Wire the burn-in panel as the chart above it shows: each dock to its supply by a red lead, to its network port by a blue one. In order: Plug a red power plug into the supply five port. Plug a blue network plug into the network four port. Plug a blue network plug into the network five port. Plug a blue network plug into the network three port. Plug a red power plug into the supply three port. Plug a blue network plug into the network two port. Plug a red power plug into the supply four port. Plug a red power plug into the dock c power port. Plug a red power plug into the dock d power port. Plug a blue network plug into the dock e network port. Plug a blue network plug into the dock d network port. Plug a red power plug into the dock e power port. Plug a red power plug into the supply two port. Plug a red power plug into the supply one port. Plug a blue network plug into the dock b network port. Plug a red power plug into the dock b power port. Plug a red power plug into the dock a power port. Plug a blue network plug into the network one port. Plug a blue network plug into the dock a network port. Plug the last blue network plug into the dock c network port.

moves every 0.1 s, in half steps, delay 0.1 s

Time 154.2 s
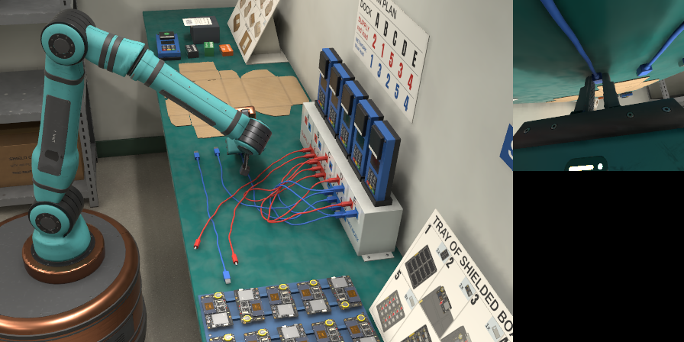C535 R492775670484567573402500478014

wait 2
R499480498500506500500
R501462494500512500500
R508440487500522500500
R517430482500532500500
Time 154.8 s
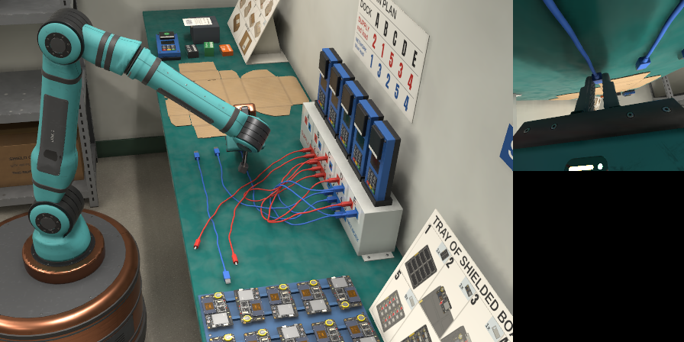C535 R492771669487567574401500483014

R526430478500540500500
R532436476499544498500
R535442477499544498500
R538442477499544498500
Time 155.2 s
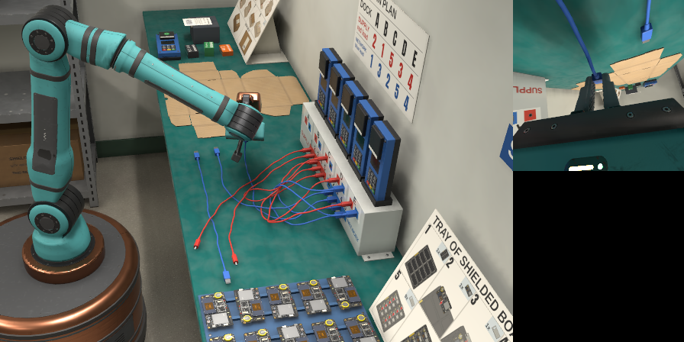C535 R498759665505567574400499508014

R538442477502544499500
R537442476502544499500
R538444475499544498500
R538446475499546498500
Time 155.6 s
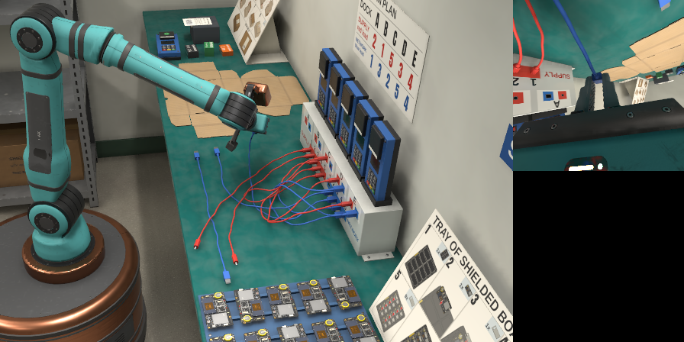C535 R505749660525566570406499535014

R543454474499546498500
R546466472501546497500
R550478470499544498500
R552488466499544498500
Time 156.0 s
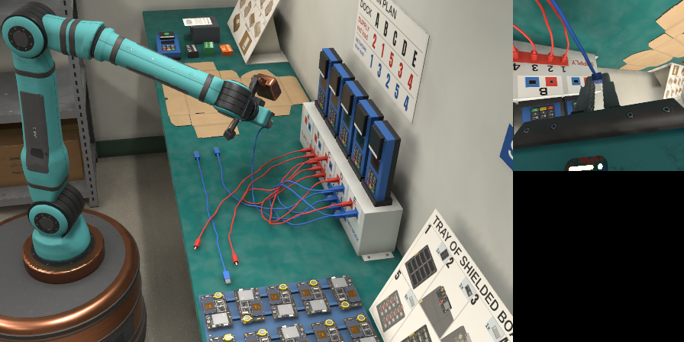C535 R513742655545566560420500560014

R557494463499544498500
R558500462499544498500
R562508459499546498500
R562516459499546498500
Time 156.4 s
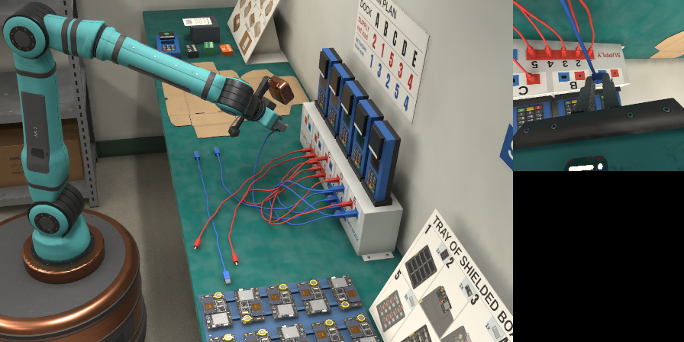C535 R524741648559566546439500579014

R562522459499544498500
R560526463499542498500
R551530476500536500500
R541530490499532498500
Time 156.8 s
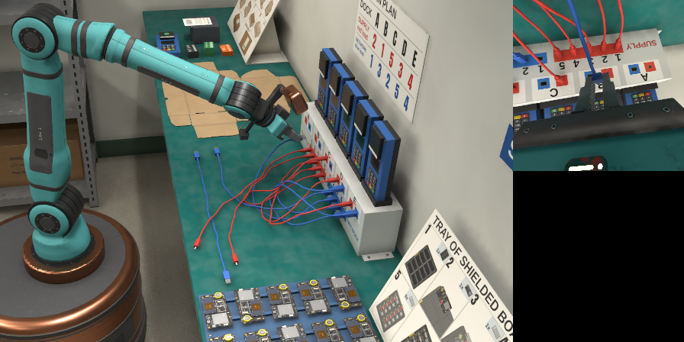C535 R535746641569566528463499593014

R528528499497524499500
R519522504497520499500
R509512503
hold
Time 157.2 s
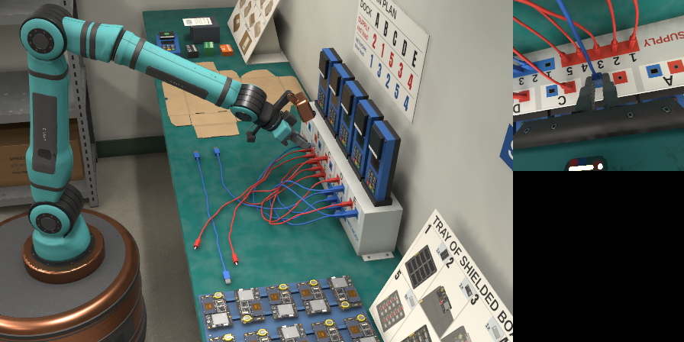C535 R541751640573566517478500597014

hold
hold
R504498502
R511498502
R517498503
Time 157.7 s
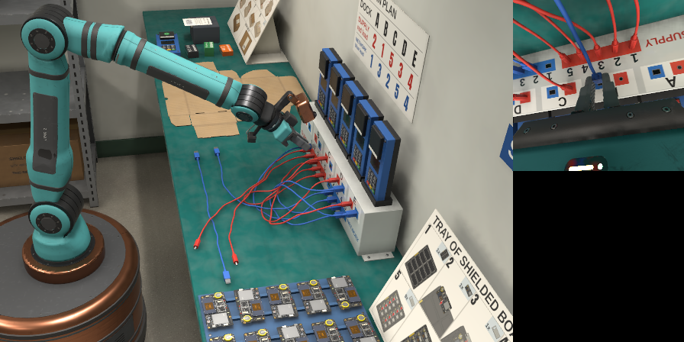C535 R541751640573566516479500598014

R518498505
R520496506
R522496507
R522496507
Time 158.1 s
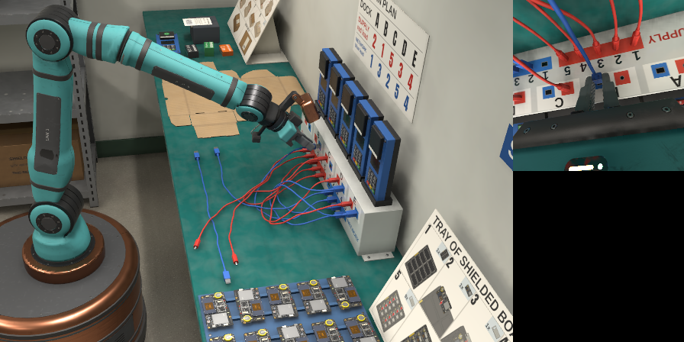C535 R545751641573566516479500598014

R522498507502500499500
R518498505
hold
hold
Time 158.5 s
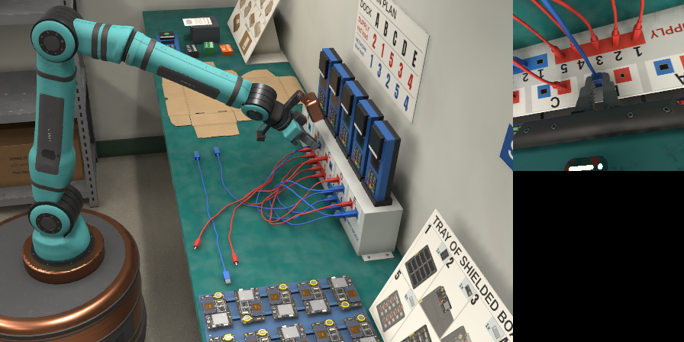C535 R548751642572567516479500598014

R504498502
R501498502
R498498501
R496498501
hold
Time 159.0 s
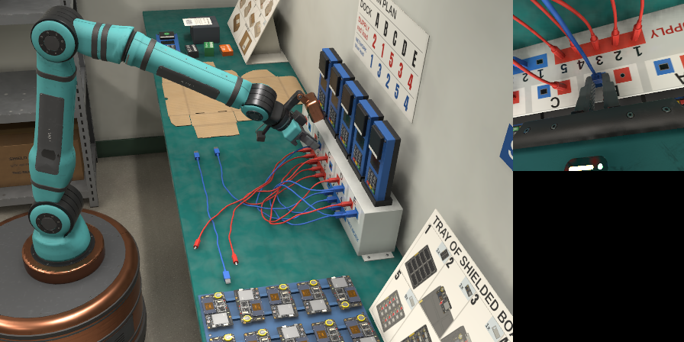C535 R547751642573567516479500598014

hold
R496498501500500500510
R496498501500500500507
hold
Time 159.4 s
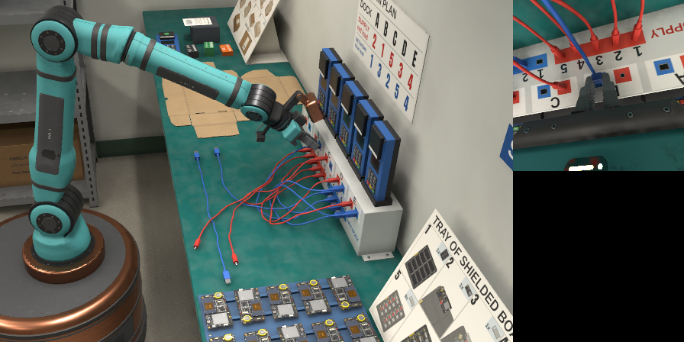C535 R547751642573566516479500598020

hold
R497494499
R490480499
R480466494500502500508
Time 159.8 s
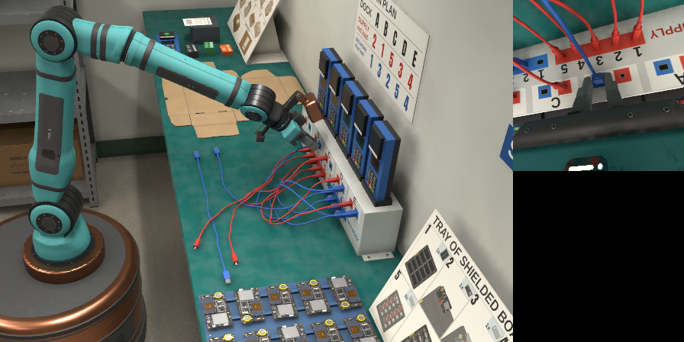C535 R547751642573566516479500598021

R464454478500514500500
R449454459500526500500
R439460444500536500500
R437468436500542500500
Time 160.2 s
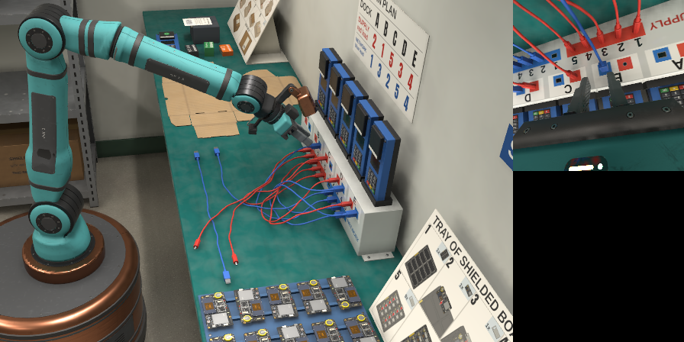C535 R540744637574566509489499599029

R436478432498544501500
R435486430498546501500
R431494428498546501500
R430500426497546499500
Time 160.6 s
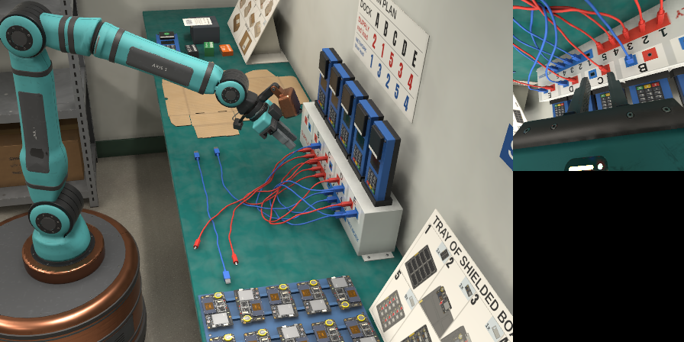C535 R529740624574567488516499599029

R430504426497546499500
R430506426498546501500
R430506426500548500500
R429506425500548500500
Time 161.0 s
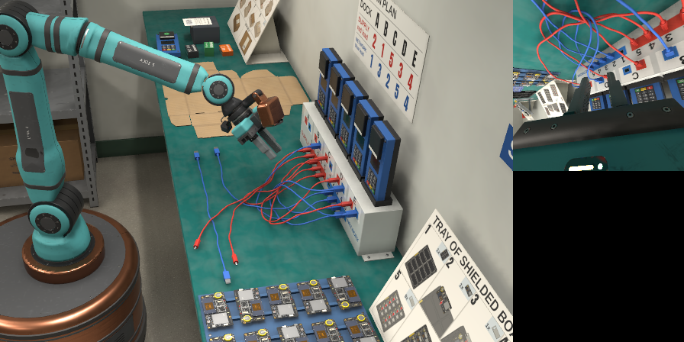C535 R516741611567566468543500590029

R427506426498546501500
R427506426498546501500
R427506426498546501500
R428506427498546501500
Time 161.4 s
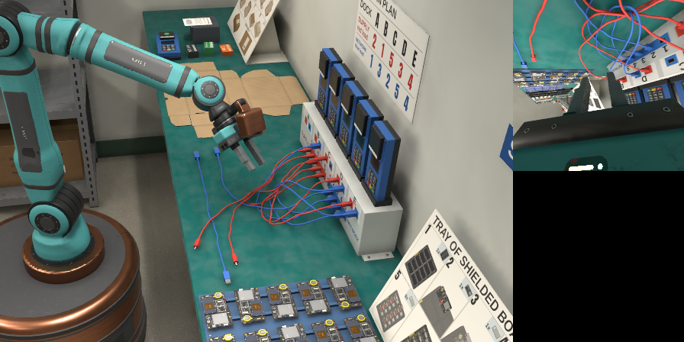C535 R503743598556566450567499574029

R428506427499546503500
R427506426499548503500
R427508426501548502500
R427508429498546501500
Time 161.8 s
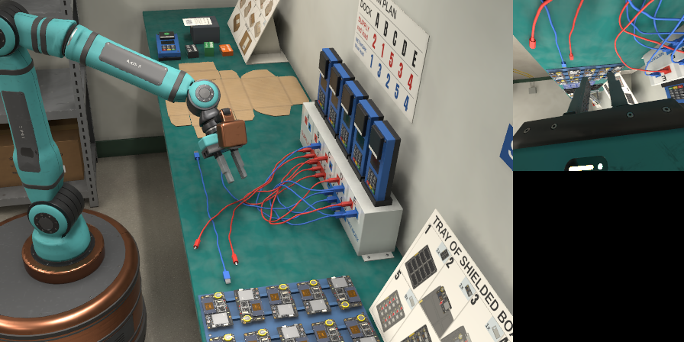C535 R491744584539567436586499552029

R429514432498546501500
R434522436498544501500
R440536441499544503500
R446550447499542503500
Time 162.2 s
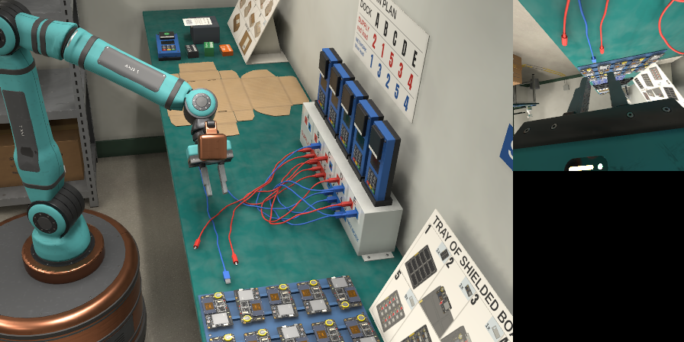C535 R478747572520567428596499526029

R453564454499540503500
R459572463500538500500
R466562470500530500500
R474546479500522500500
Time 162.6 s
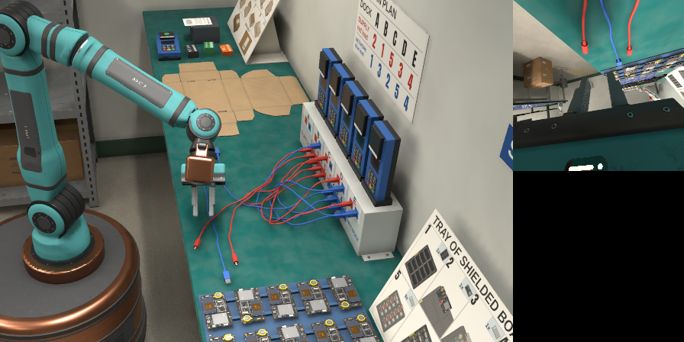C535 R470759564502567426600499502029

R483524489501512502500
hold
hold
R498498501
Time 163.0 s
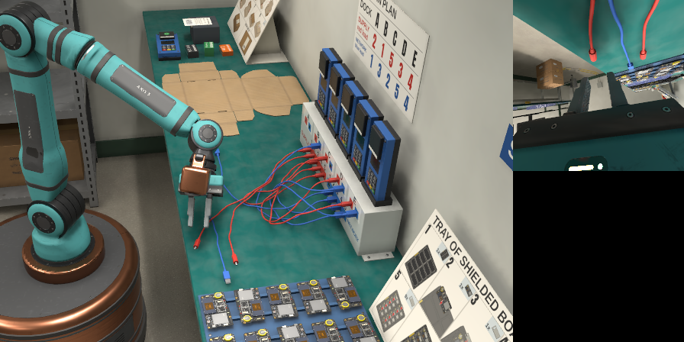C535 R468764562496567426600500495029

hold
R498500501
R498510497
R497524495
R496540491
R496548491499502498500
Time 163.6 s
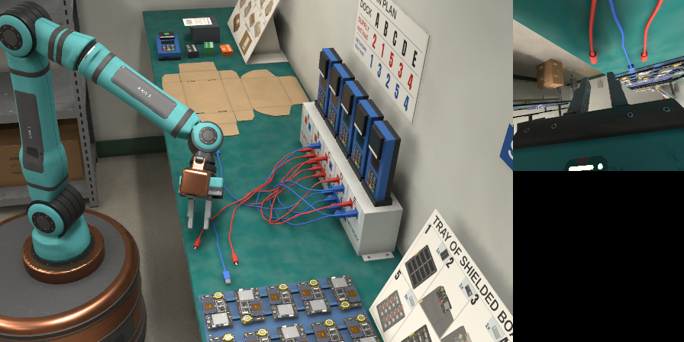C535 R468766561496567426600500494029

R496544493
R496536498
R497520499500500500500
hold
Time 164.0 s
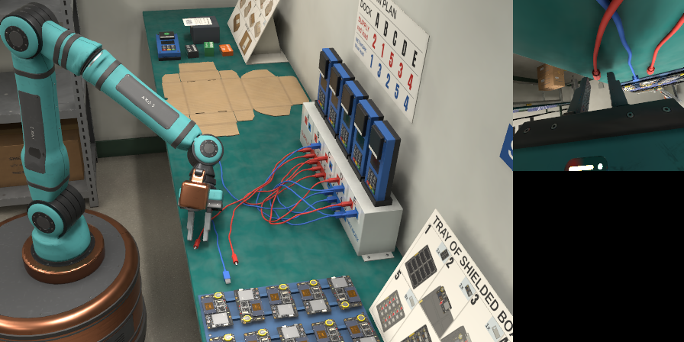C535 R467774559495567426600500493029

R498498501
hold
R498496501500500500471
hold
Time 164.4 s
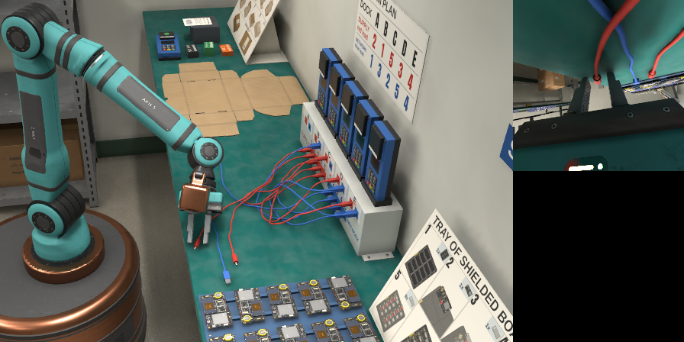C535 R467775559495567426600500494027

hold
R498498501
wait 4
R497498502
hold
hold
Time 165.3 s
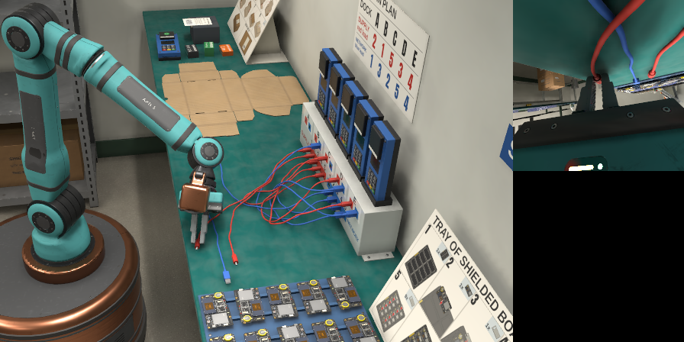C535 R467775559495567426600500494012

R497480507500496500500
R500462512500490500500
R507434522500480500500
R516418532500472500500
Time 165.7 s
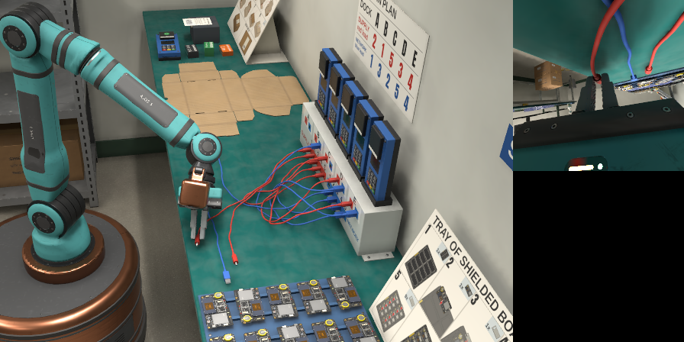C535 R468772561498567426600500498012

R527408545500464500500
R536412551499460498500
R541416555499456498500
R543418555501456497500
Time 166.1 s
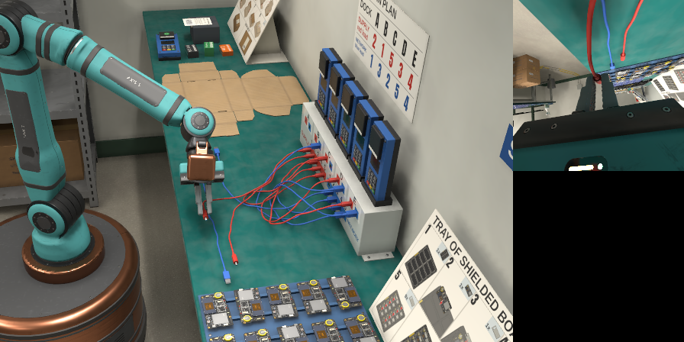C535 R473756569514566427598501520012

R544422560502456499500
R546432563502456499500
R552448569500456500500
R557466575499454498500
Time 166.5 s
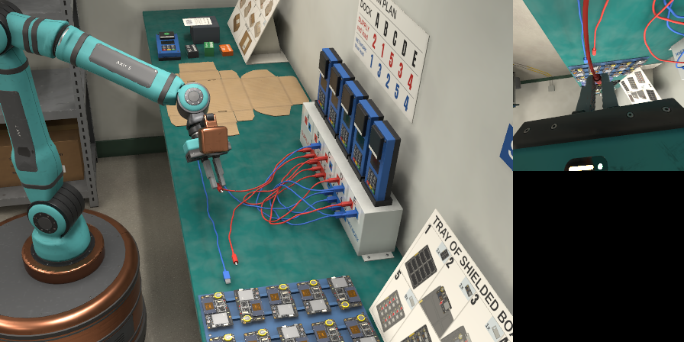C535 R482743579534567434589500546012

R563482581502454499500
R564492587502454499500
R565496589502456499500
R567498590501456497500
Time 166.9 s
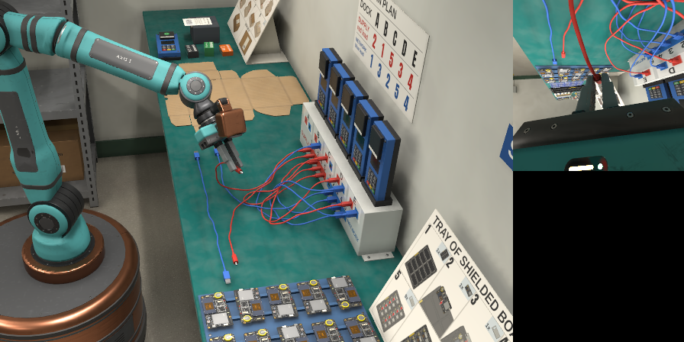C535 R493739594551567446572501569012

R565500589502456499500
R565500589502454499500
R565500589502454499500
R567498590502454499500
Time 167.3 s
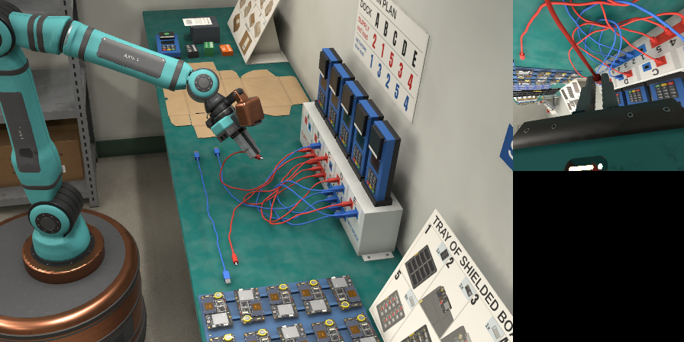C535 R505740610564567462551501586012

R567500590502456499500
R567502590502456499500
R565502589502456499500
R565504591502454499500
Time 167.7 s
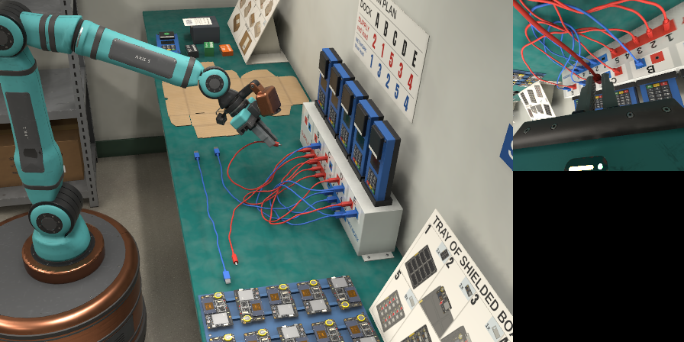C535 R518740627572567481525501597012

R566516593502454499500
R568526592502456499500
R564540580502458499500
R559546564502462499500
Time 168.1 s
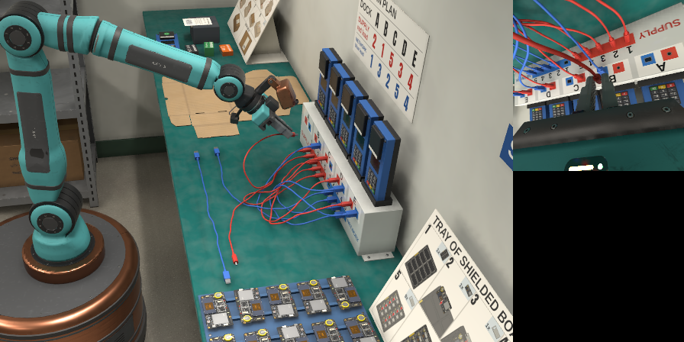C535 R530743643574567501497501600012

R545544540502470499500
R533536521503478501500
R517524508
hold
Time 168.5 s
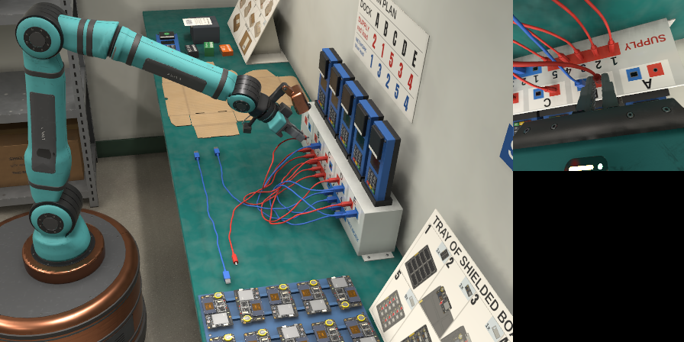C535 R538751650573567515479500598012

hold
hold
hold
R504498499
R510496501
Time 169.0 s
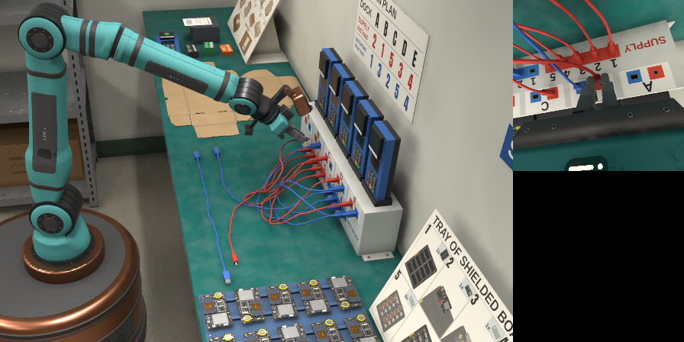C535 R539752650573567516479500598012

R516496502
R518496505
R519496507
R519498507
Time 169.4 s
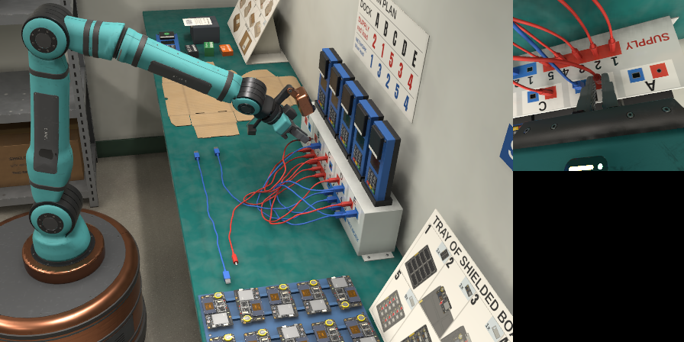C535 R542751651573567516479500598012

R519498504
R520498506
R518498505
hold
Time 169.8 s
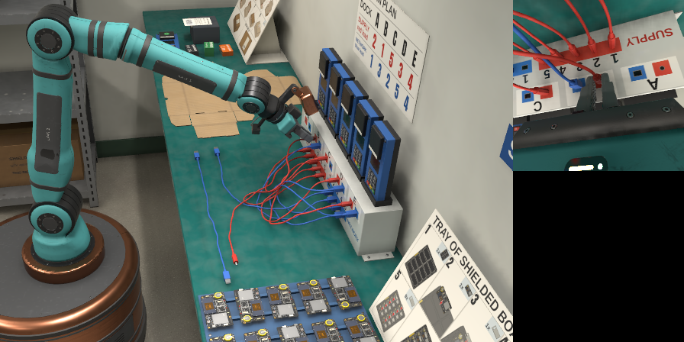C535 R544751651572567516479499598012

hold
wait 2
R503498501
R500498500
R497498499
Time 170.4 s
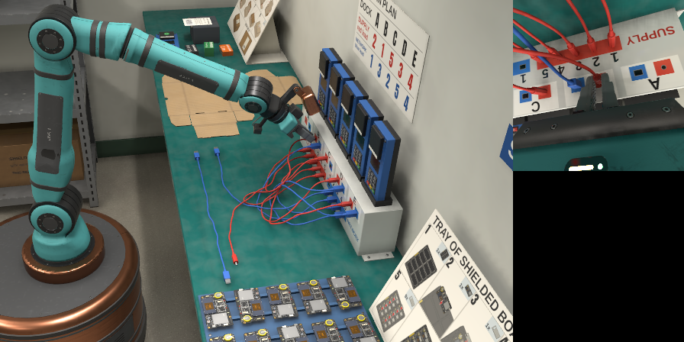C535 R545751651572567516479500598012

R496498501
R496498501499500498500
hold
hold
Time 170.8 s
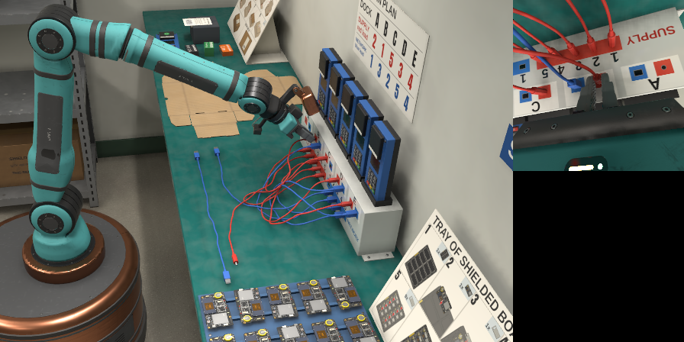C535 R545751651573566516479500598012

R496498501500500500510
hold
hold
R497496499
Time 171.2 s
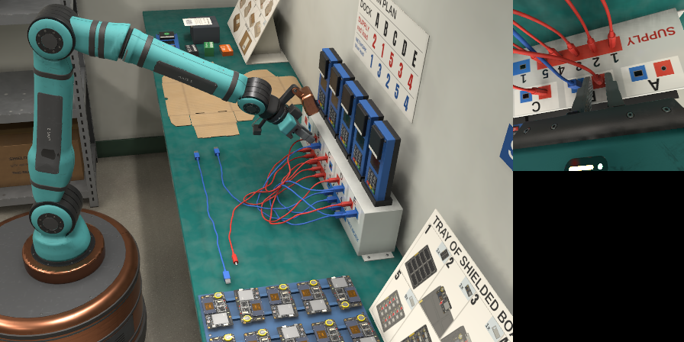C535 R545752651573566516479500598022

R497494499
R489480498
R480466492500502500505
R467452469500512500500
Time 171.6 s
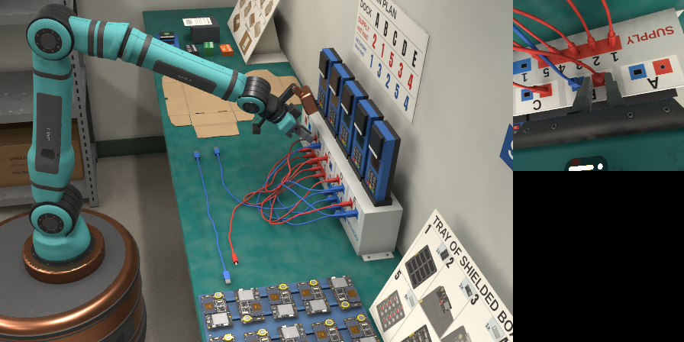C535 R544750651573566516479500598023

R459452441500524500500
R452458417500536500500
R451468403500542500500
R450480394498546501500
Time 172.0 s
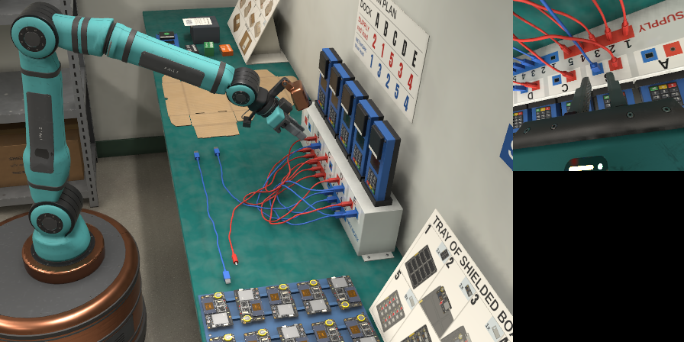C535 R537742640575566504495500600027

R447492391498546501500
R445500388498546501500
R445504388500546500500
R445506388500546500500
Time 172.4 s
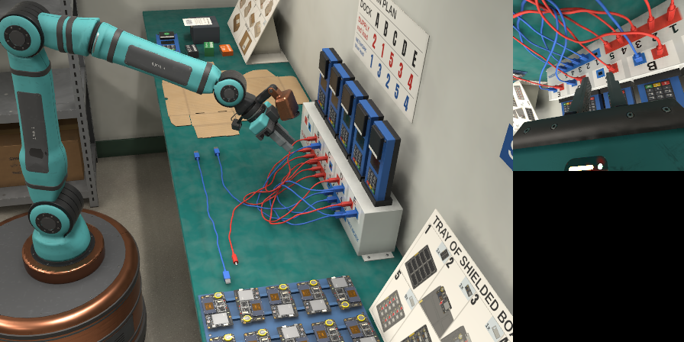C535 R527741620573567483523500597027

R445506388498546501500
R442508387498548501500
R444510389498548501500
R442508387498548501500
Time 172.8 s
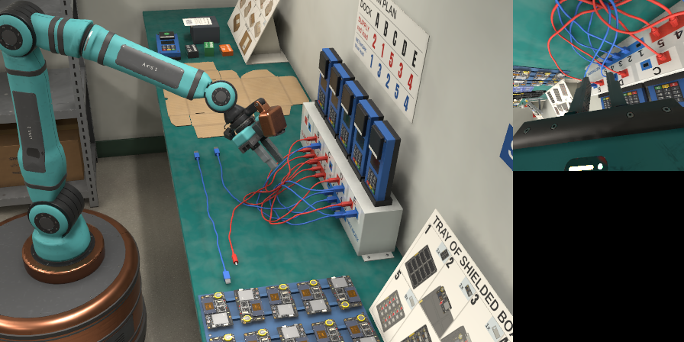C535 R517742600565567464550499587027

R444508389498546501500
R442506387498546501500
R444508389498546501500
R445510390498546501500
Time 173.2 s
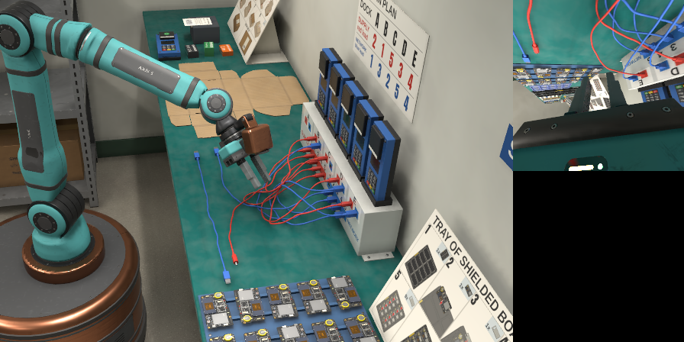C535 R507744579552567447572499569027

R445518395498546501500
R448532403498544501500
R454548413498544501500
R461566425498540501500
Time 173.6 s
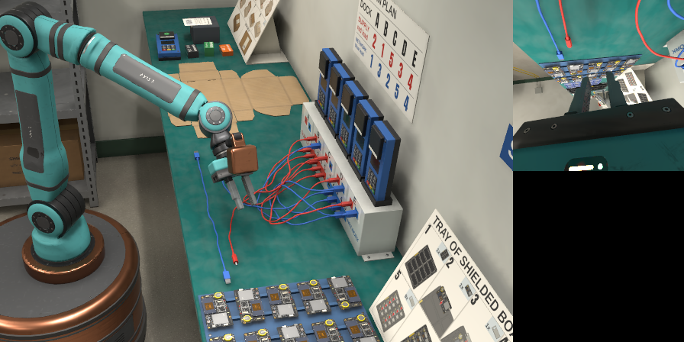C535 R498748561535567435588500547027

R467576438498536501500
R473570455498530501500
R480552470498522501500
R489528483
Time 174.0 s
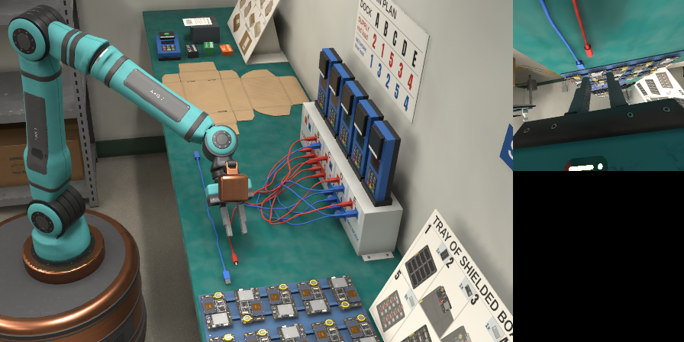C535 R493761550520567428596500527027

hold
R497500499500502500500
hold
hold
